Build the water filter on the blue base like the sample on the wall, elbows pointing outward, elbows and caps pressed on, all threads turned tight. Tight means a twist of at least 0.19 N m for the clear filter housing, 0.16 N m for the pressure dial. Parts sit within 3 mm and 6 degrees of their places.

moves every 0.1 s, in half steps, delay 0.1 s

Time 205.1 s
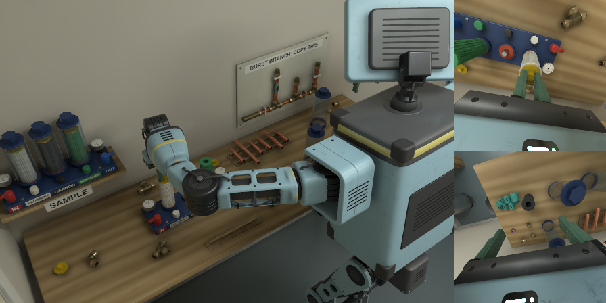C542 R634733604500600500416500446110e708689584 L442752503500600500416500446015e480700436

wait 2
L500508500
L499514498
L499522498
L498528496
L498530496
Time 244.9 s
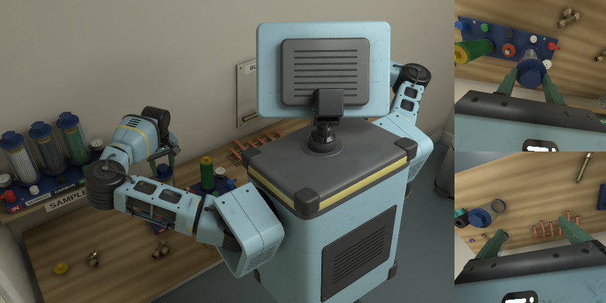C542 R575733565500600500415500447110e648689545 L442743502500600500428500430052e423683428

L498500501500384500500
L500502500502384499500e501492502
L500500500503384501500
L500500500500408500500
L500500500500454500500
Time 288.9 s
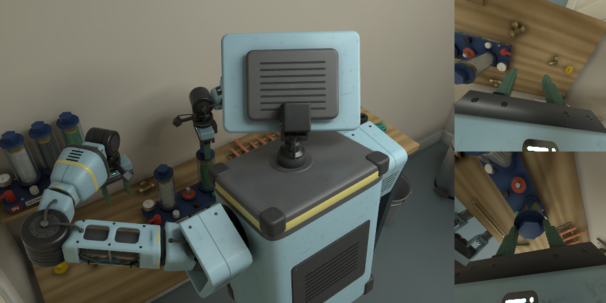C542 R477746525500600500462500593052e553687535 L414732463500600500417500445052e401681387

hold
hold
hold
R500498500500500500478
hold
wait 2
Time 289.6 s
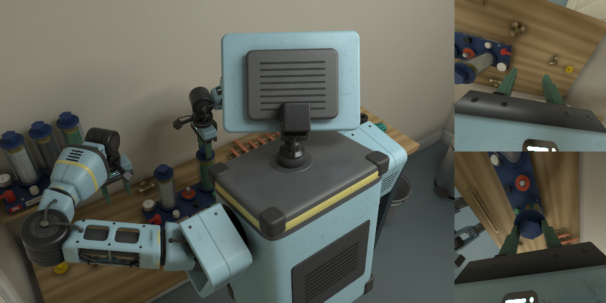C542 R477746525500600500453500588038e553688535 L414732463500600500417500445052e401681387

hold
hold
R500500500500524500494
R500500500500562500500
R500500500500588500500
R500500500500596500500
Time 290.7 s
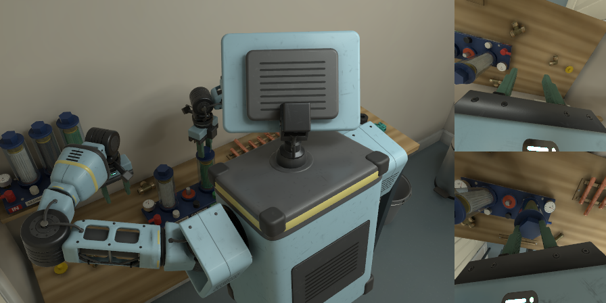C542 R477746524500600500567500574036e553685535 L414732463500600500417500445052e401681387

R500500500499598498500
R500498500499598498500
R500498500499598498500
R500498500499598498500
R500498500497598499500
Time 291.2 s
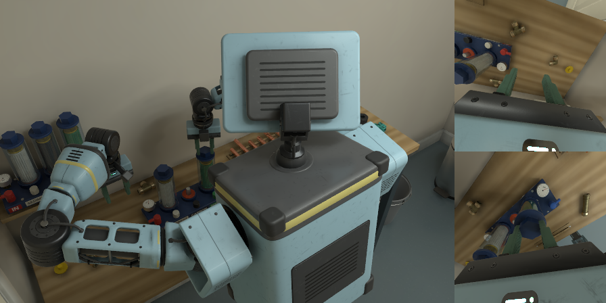C542 R477746524500600501600500492036e553683534 L414732463500600500417500445052e401681387

R500498500497584499500
R500498500497562499500
R500498500497542499500
R500498500499528498500
R500498500500518500500
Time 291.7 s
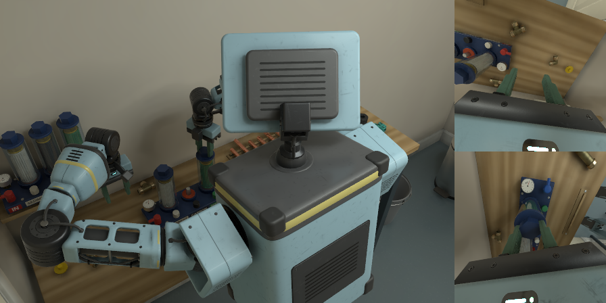C542 R477746524500600500578500438036e552682534 L414732463500600500417500445052e401681387

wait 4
R498496501
hold
hold
R498496501500506500516
hold
hold
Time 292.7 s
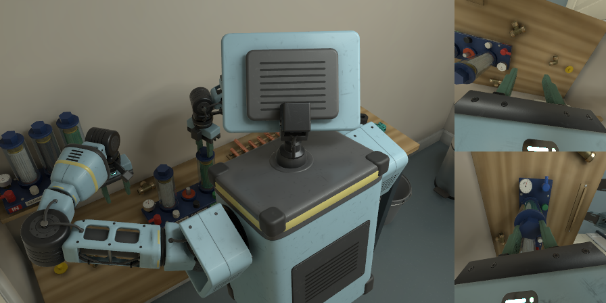C542 R476745525499600500575501434050e552681534 L414732463500600500417500445052e401681387

hold
hold
hold
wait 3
R502502499
hold
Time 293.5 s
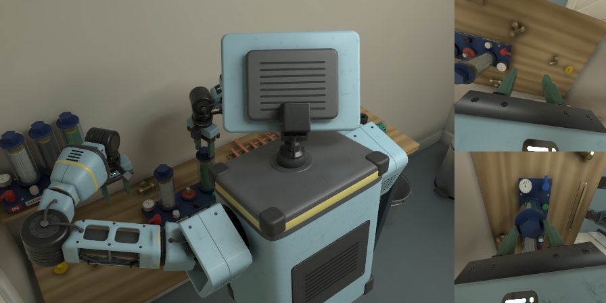C542 R476746524500600500574500433052e552682534 L414732463500600500417500445052e401681387

hold
hold
R501474502
R506448504497500499510
R527428513
R553430524
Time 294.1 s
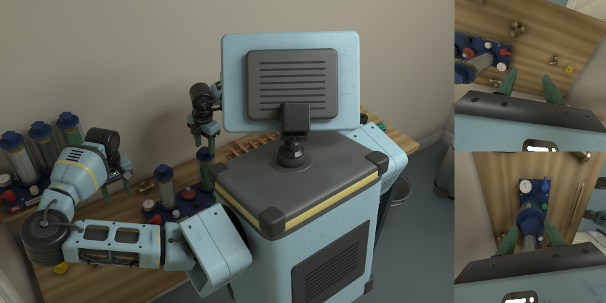C542 R478739525500600499574499433062e555677534 L414732463500600500417500445052e401681387

R579452539e578468522
R595484547
R600504549
R600510549
R600512549
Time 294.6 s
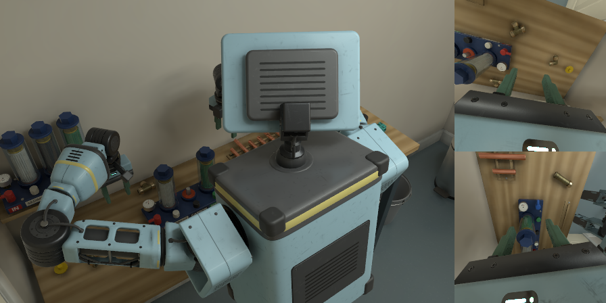C542 R501731536500600499574500433062e581674540 L414732463500600500417500445052e400681387

R601514551
R601514551
R600512549
R600512549e590510487
R600512549502500499500
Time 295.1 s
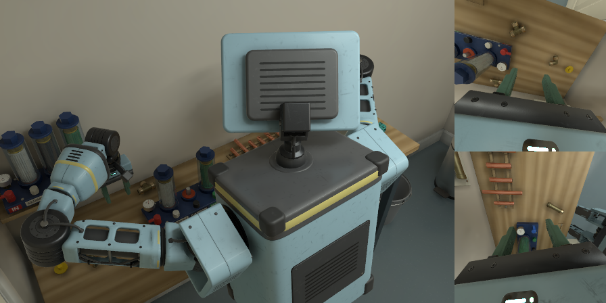C542 R529735549500600499574499433062e607679540 L414732463500600500417500445052e400681387

R599512550
R600512549
R600512549
R600512549
R600512549
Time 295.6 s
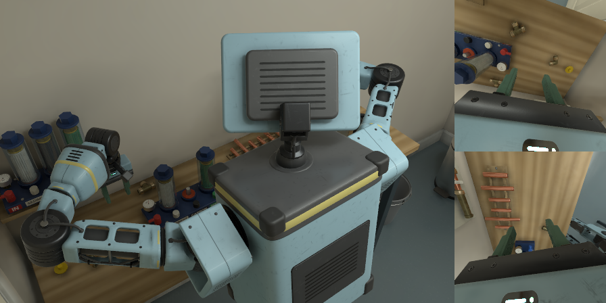C542 R556738563500600500574500433062e629685532 L414732463500600500417500445052e400681387

R600512549500500500500
R600512549
R600512549
R600512549
R600512549e529506477
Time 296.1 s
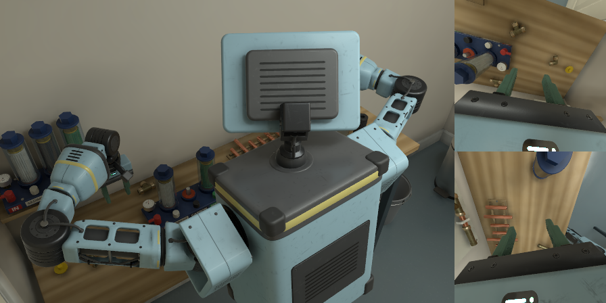C542 R584741576500600499574499433062e642691524 L414732463500600500417500445052e400681387

R600512549
R599512550
R600512549
R600512549
R599512550
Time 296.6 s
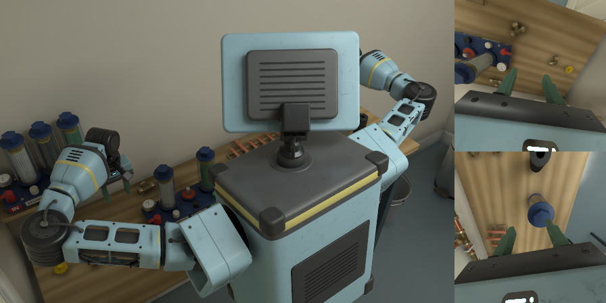C542 R611744589500600499574499433062e646692521 L414732463500600500417500445052e400681387

R599514550
R593522548502500499500
R585534543
R555548529
R526558515502500499500e486506512
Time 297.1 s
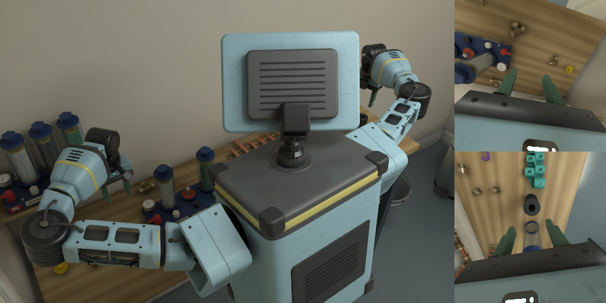C542 R635750600500600499574499433062e642693524 L414732463500600500417500445052e400681387

R507552506
R502534504
R498520501
R498510501
hold
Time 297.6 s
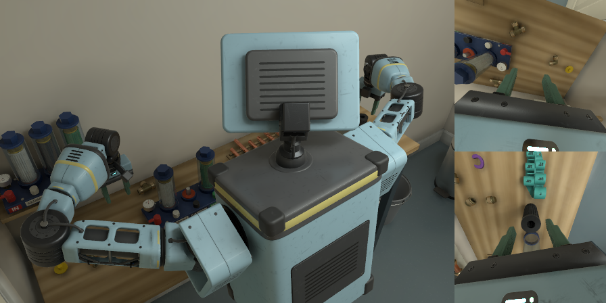C542 R638761602500600499574499433062e640695526 L414732463500600500417500445052e400681387

hold
hold
R495516493
R491532489503500501500
R494544492
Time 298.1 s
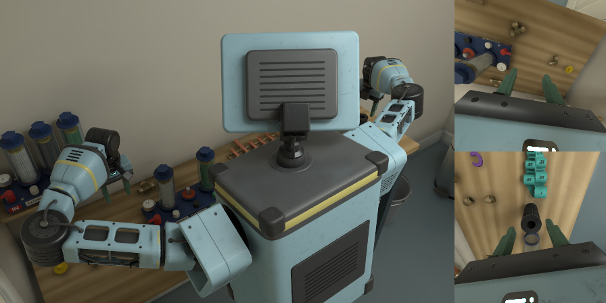C542 R637764601500600500574499433062e640695526 L414732463500600500417500445052e400681387

R498546496
R498544501
R501536502
R500520500
hold
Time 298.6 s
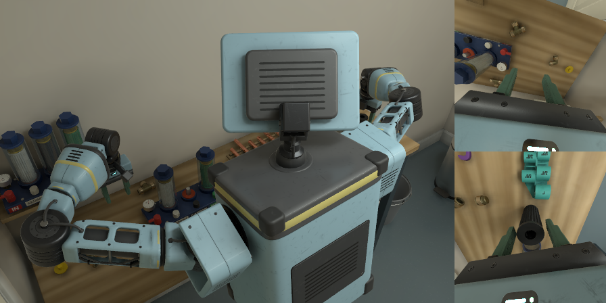C542 R637775600500600500574500433062e640699526 L414732463500600500417500445052e400682387

R500500500
R500500500500500500460
R500500500500500500460
R500500500500500500460
R500500500500500500460
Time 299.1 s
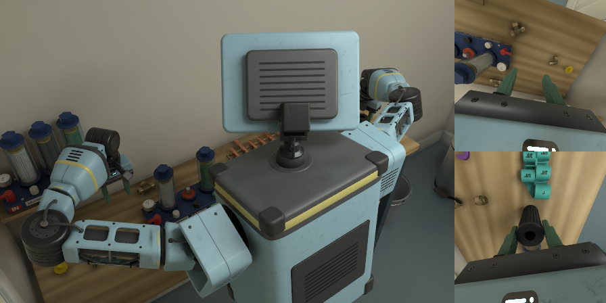C542 R637775600500600500574500433047e640699526 L414732463500600500417500445052e400681387

R500500500500500500490
R500500500500500500490
R500500500500500500490
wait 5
R500476500
R500448500
R500420500498500501500
R499400498
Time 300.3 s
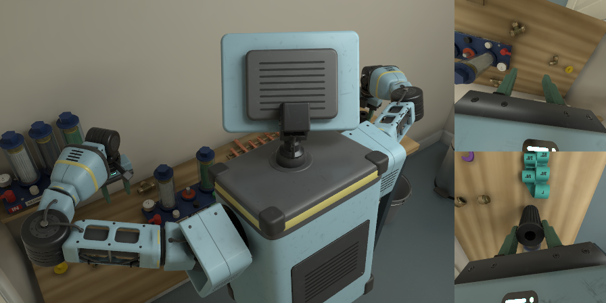C542 R637768600500600500574500433046e642696525 L414732463500600500417500445052e400681387

R499392498
R499390498
R494392496
R484394492
R466402481
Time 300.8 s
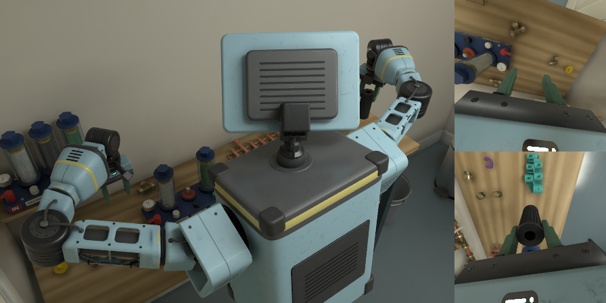C542 R636738600500600500574500433046e643690523 L414732463500600500417500445052e400681387

R448412474e502474495
R429434464
R415452457
R409476453
R403486454498500501500
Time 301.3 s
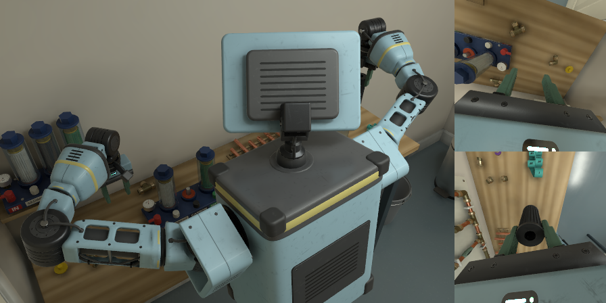C542 R618719591500600501574500433046e644686522 L414732463500600500417500445052e401681387

R400492452
R400494451
R401494450
R400494451498500501500e478484515
R400494451e471476519
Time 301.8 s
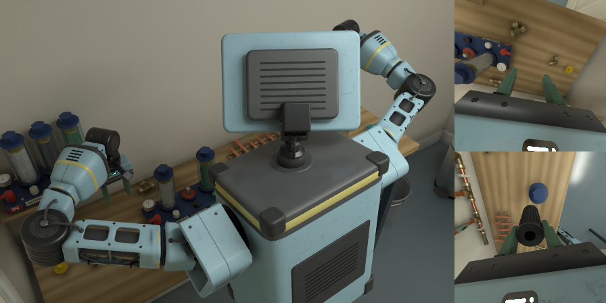C542 R592717578500600501574500433046e641684524 L414732463500600500417500445052e401681388

R400494451
R400492451
R400496452
R402494452
R402494452e443474526
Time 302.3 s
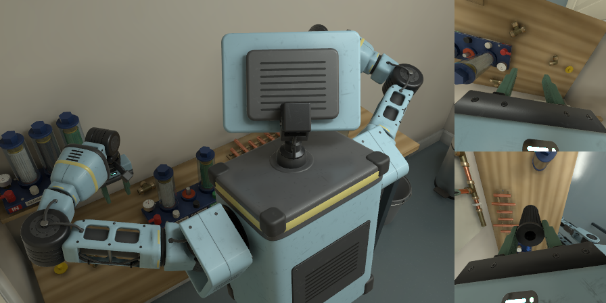C542 R565715565500600500574500433046e629679531 L414732463500600500417500445052e401681387

R402492452e436470524
R402492452e431470522
R401490450500500500500e428472519
R409494453e427478517
R443496472e454484508
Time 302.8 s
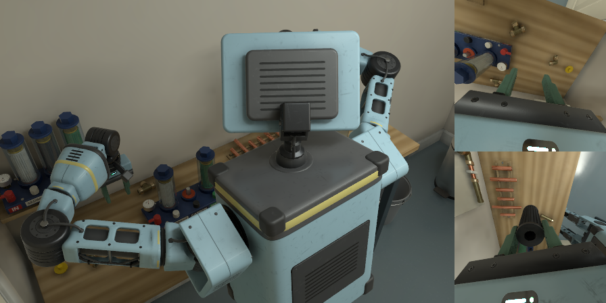C542 R538714552500600500574500433046e610671537 L414732463500600500417500445052e400681387

hold
hold
hold
hold
hold
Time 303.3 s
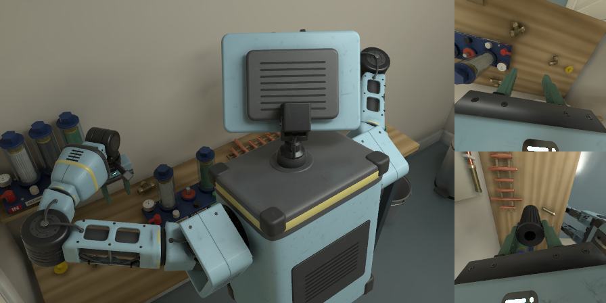C542 R534713550500600500574500433046e608670537 L414732463500600500417500445052e401681387

hold
R498500501
hold
hold
hold
R459496478
